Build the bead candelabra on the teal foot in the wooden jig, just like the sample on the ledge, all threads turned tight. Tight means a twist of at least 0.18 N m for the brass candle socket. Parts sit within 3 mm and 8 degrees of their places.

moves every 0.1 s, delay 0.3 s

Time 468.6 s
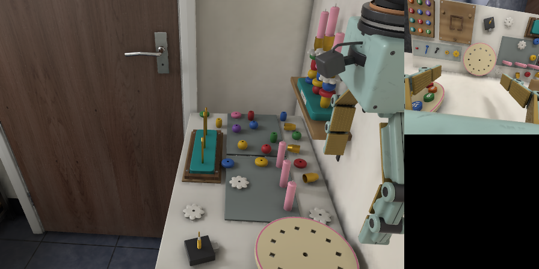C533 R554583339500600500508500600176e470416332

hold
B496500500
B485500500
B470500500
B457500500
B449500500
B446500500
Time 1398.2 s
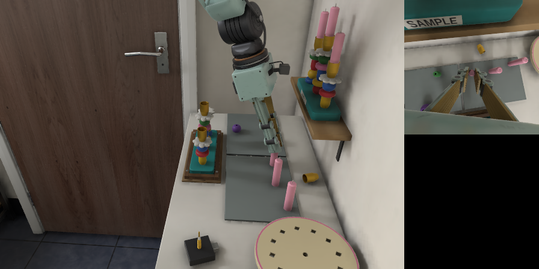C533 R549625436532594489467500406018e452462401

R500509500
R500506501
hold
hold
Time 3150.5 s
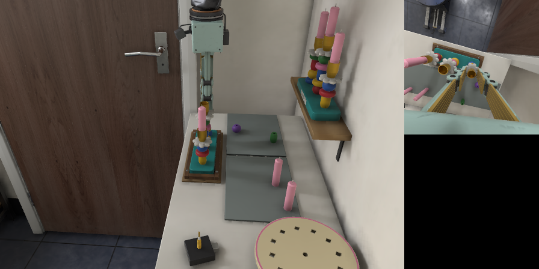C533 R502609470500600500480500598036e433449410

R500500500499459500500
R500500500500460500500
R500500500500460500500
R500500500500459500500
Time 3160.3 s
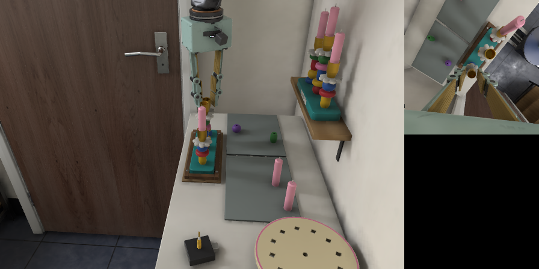C533 R502610470500600500416500446036e433449411

R500500500500459500500
R500500500500459500500
R500500500500460500500
R500500500500460500500
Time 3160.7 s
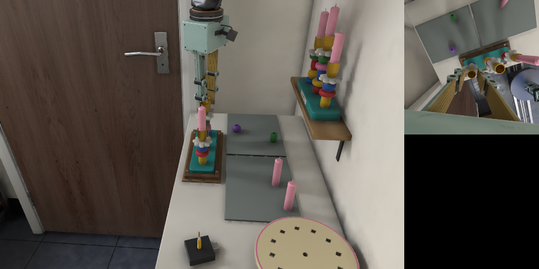C533 R502610470500600500462500408036e433449411

R500500500500459500500
R500500500500464500464
R500500500500479500500
R500500500500497500500
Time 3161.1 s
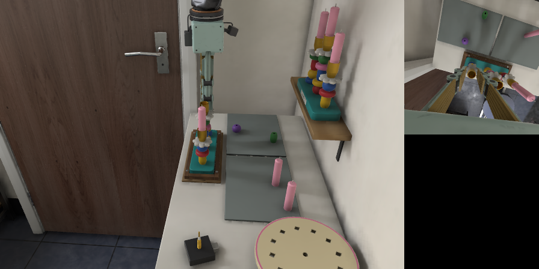C533 R502609470500600500522500402036e433449411

R500500500500519500500
R500500500500535500500
R500500500500541500500
R500500500500541500500
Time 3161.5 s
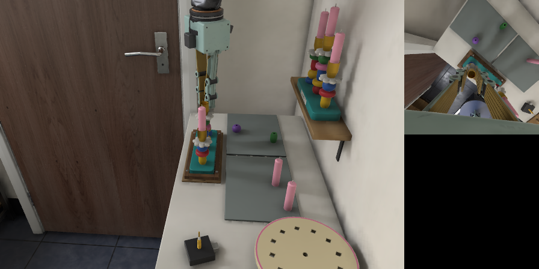C533 R502609470500600500536500407025e433449411

R500500500500541500500
R500500500500541500500
R500500500500541500500
R500500500500541500500
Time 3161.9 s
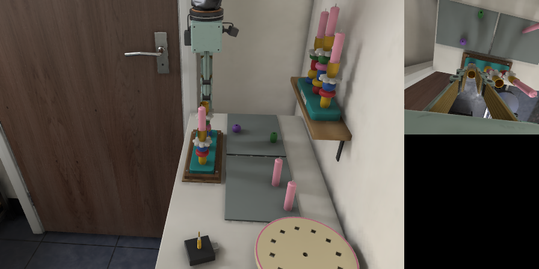C533 R502609470500600500484500401025e433449411

R500500500500541500500
R500500500500540500500
R500500501500540500500
R500500501500541500500
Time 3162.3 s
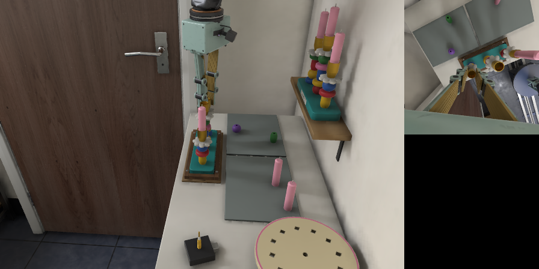C533 R502609470500600500424500435025e433449411

R500500501500541500500
R500500500500540500500
R500500500500541500500
R500500501500541500500
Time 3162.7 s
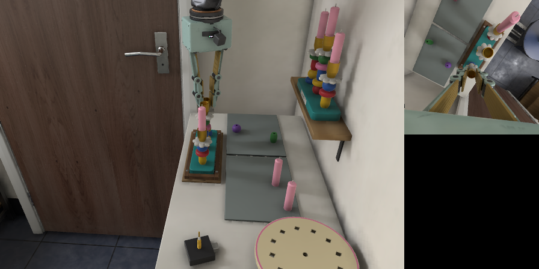C533 R502610470500600500401500483025e433449411

R500500501500541500500
R501500501500541500500
R501500500500541500500
R501500500500540500500
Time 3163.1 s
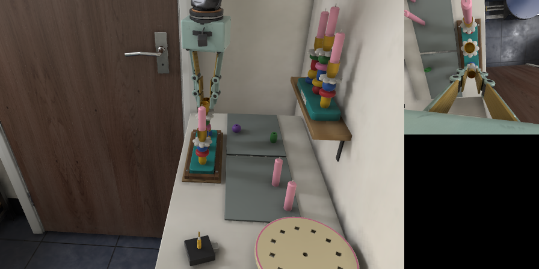C533 R502610470500600500410500543025e433449411

R500500501500540499500
R500500501500541499500
R501500500500541500500
R501500500500541500500
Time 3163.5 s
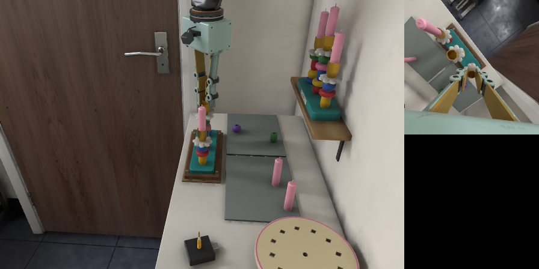C533 R502610470500600500457500590025e433449411

R501500500500541500500
R500501500500541500500
R501500500500541500500
R500500500500541500500
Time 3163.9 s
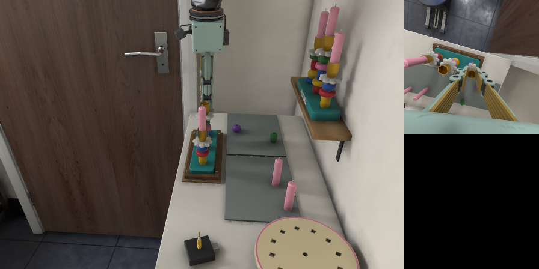C533 R502610470500600500510500599025e433449411

R501500500500540500500
R500500500500540500500
R501500500500541500500
R500500500500541500500
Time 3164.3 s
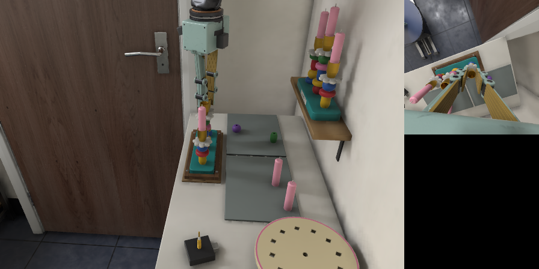C533 R502610470500600500571500570025e433449411

R501500500500541500500
R500500500500541500500
R500500500500540500500
R500500500500540500500
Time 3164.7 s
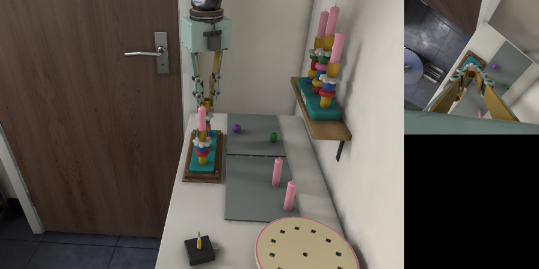C533 R502610470500600500597500524025e434449411

R500500500500541500500
R500500500500534500511
R500500500500518500500
R500500500500506500500
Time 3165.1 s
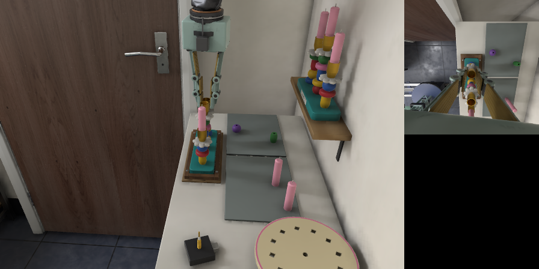C533 R502610470500600500593500464025e434449411

R500500500
hold
hold
hold
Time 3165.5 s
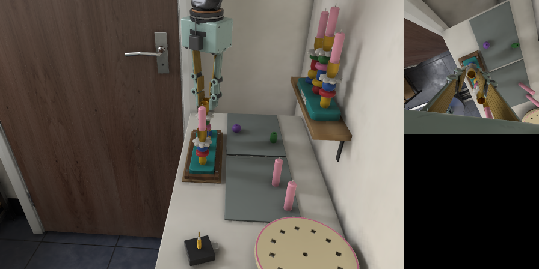C533 R502610470500600500581500442036e434449411

hold
R500500500500483500500
R500500500500466500500
R500500500500459500500
R500500500500459500500
R500500500500459500500
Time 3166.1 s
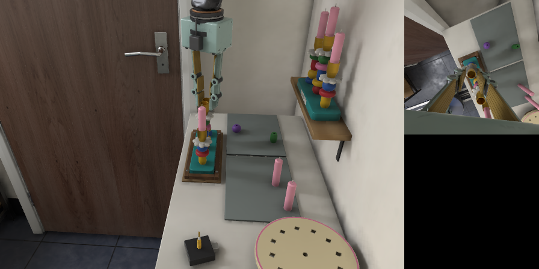C533 R502610470500600500590500456036e434449411

R500500500500459500500
R500500500500459500500
R500500500500460500500
R500500500500460500500
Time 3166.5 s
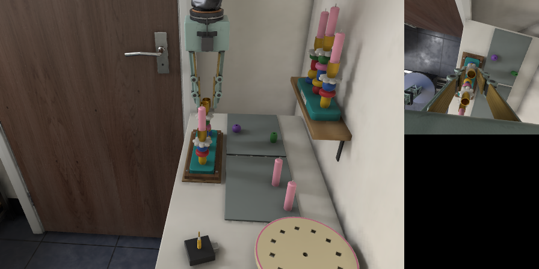C533 R502610470500600500599500517036e434449411

R500500500500459500500
R500500500500459500500
R500500500500459500500
R500500500500460500500
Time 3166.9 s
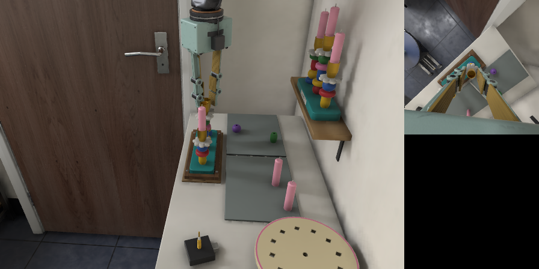C533 R502610470500600500565500576036e433449411

R500500500500460500500
R500500500500459500500
R500500500500459500500
R500500500500460500500
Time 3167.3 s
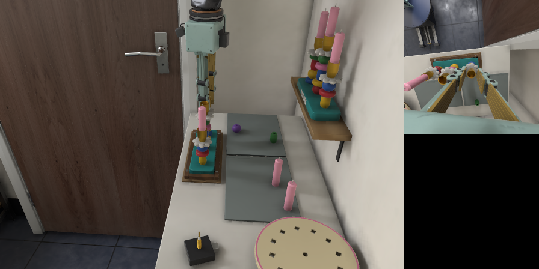C533 R502610470500600500518500598036e433449411

R500500500500460500500
R500500500500459500500
R500500500500459500500
R500500500500460500500
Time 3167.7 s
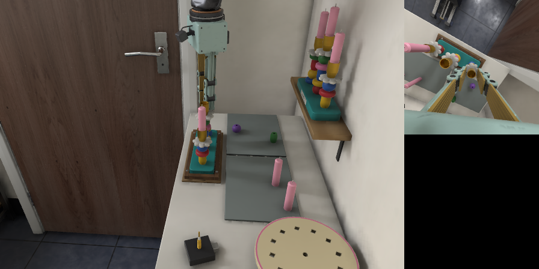C533 R502610470500600500458500591036e433449411

R500500500500460500500
R500500500500459500500
R500500500500459500500
R500500500500460500500
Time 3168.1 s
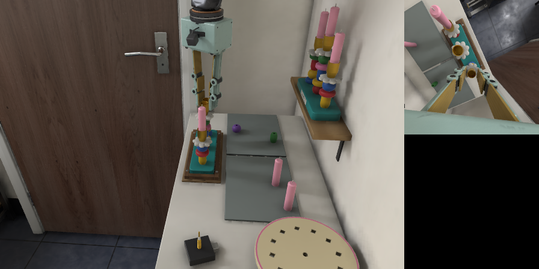C533 R502610470500600500413500550036e434449411

R500500500500459500500
R500500500500459500500
R500500500500460500500
R500500500500460499500
